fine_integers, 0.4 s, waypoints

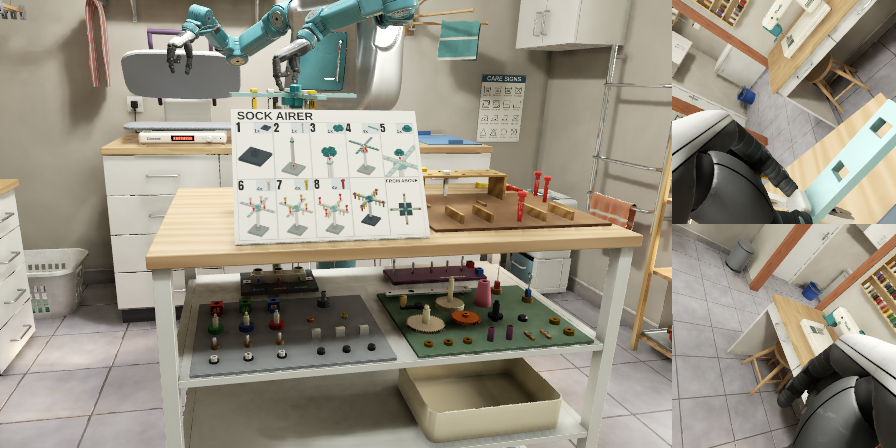R 377 -421 1235, 5 0 -100, 100 0 5, 27, tips 15 18 124, 15 76 125, 6 44 75. L 393 90 1190, 16 16 -97, -89 44 -8, 8, tips 14 -30 125, 16 -61 126, 7 -44 67. Base. Camera 1550 1126 1208, -78 -57 -27, -59 80 2
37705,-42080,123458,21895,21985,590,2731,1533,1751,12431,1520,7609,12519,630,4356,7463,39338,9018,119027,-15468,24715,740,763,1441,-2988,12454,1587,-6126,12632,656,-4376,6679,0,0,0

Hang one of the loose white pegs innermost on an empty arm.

37700,-42080,123459,21896,21985,592,2689,1545,1738,12431,1518,7610,12517,631,4360,7477,39337,9018,119043,-15467,24714,739,1202,1465,-2634,12468,1569,-6470,12653,648,-4385,6617,-8,-2,0
